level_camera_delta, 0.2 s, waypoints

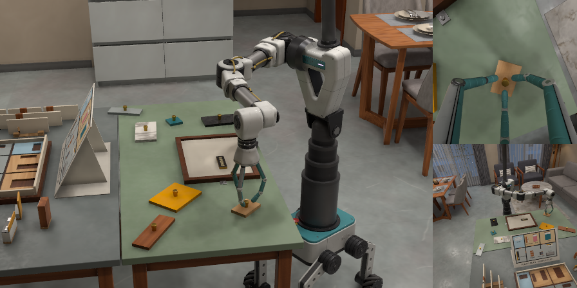R 90 1091 1809, 0 100 0, 62 0 -78, 35, tips 0 -24 200, 21 12 199, -21 12 199. Base. Camera 1121, 0 44 90, 100 1 0

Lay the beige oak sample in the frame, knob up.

R501512500500500500501t500500500i500501500m500501500 B500500500
